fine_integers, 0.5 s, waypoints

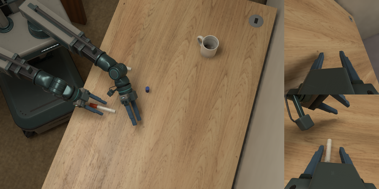R 555 255 44, 52 58 -63, 74 -67 0, 44. L 687 368 69, 85 -5 -53, 40 -59 70, 44. Camera 1171 187 1807, -32 14 -94, 44 90 -2
55452,25494,4421,-23389,-10446,-11063,4400,68709,36839,6909,21450,10562,11520,4400

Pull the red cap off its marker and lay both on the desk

55345,26686,2464,-24369,-10650,-9955,4400,68712,36846,6895,21454,10563,11519,4400
